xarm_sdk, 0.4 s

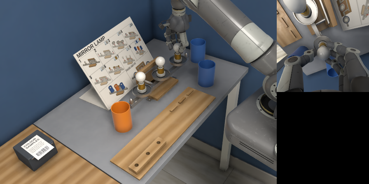R 665 -172 170, 4 0 -100, 94 -33 4, 38, tips 0 -29 175, 30 19 176, 0 32 178, -30 19 176. Base. Camera -239 796 948, 62 -48 -62, -66 -74 -9
arm.set_servo_cartesian([665.4, -172.1, 169.6, 177.6, -0.6, 70.8])
arm.set_gripper_position(211)
arm.move_thumb(0.0, -29.4, 175.4)
arm.move_index(30.3, 19.0, 175.8)
arm.move_middle(0.0, 31.8, 178.1)
arm.move_ring(-30.3, 18.8, 175.7)
base.move(0.0, 0.0, 0.0)

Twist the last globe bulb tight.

arm.set_servo_cartesian([666.9, -172.2, 170.4, 177.5, -0.2, 21.3])
arm.set_gripper_position(128)
arm.move_thumb(0.0, -14.9, 170.2)
arm.move_index(30.3, 18.8, 175.8)
arm.move_middle(0.0, 17.9, 174.9)
arm.move_ring(-30.3, 18.7, 175.8)
